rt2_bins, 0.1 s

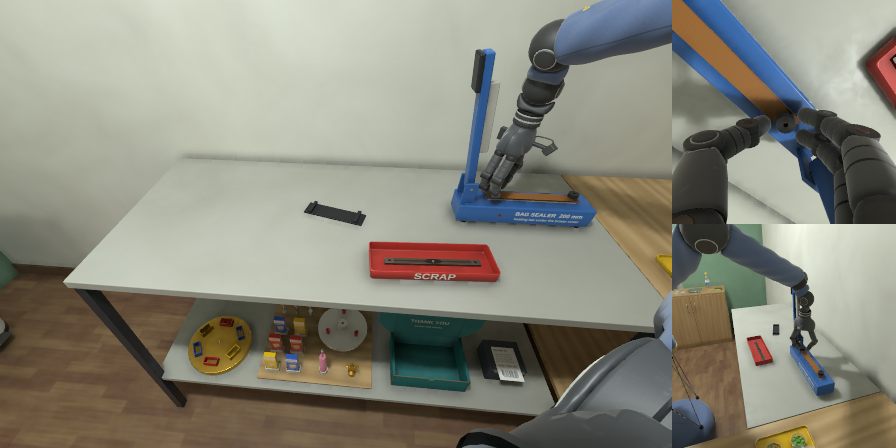R 603 -750 102, 2 4 -100, -23 97 3, 32, tips 0 -28 176, 15 26 178, -15 27 178. Camera 131 -44 590, 69 -32 -65, -42 -91 0

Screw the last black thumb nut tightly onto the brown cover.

0 128 129 128 127 126 168 202 128 128 128 128 128 128 128 128 128
